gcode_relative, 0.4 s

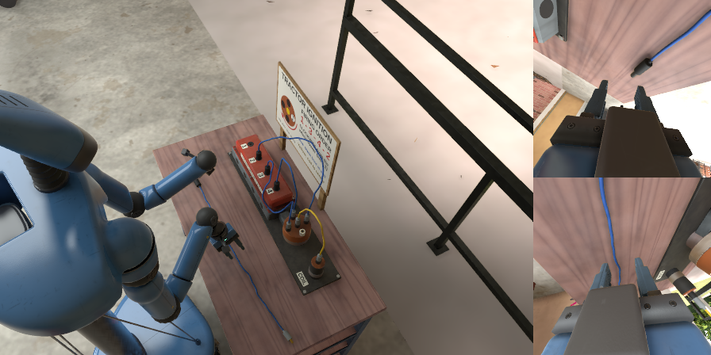R 418 -149 877, 23 -33 -91, 96 -6 27, 45. L 533 234 909, 13 51 -85, -96 -16 -24, 50. Base. Camera 41 -757 2319, 39 45 -81, 77 -64 1

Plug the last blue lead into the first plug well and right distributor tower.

T1 G91 G1 X-14.4 Y-95.4 Z4.4 A-7.0 B1.8 C-0.5 S45.0
T2 G91 G1 X-21.8 Y-13.2 Z-18.3 A10.7 B7.9 C-7.1 S49.9
